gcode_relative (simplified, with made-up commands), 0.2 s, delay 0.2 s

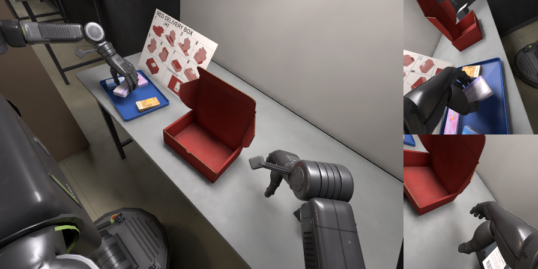R 474 -291 164, 0 0 -100, 87 49 0, 84, tips 15 -3 124, 21 96 125, 4 96 125, -12 96 121, -28 97 106. L 413 397 72, 0 0 -100, -38 92 0, 46, tips 15 -15 125, 21 -76 126, 4 -75 125, -13 -71 122, -27 -72 109. Base. Camera 130 -290 635, 50 38 -78, 71 -70 11

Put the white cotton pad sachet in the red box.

T1 G91 G1 X0.0 Y0.0 Z0.0 A0.0 B0.0 C0.0 S84.0
T2 G91 G1 X-0.5 Y0.1 Z0.6 A0.0 B0.0 C0.0 S42.8
T2 M100 (index) -0.1 1.2 0.1
T2 M100 (ring) -0.1 0.9 0.1
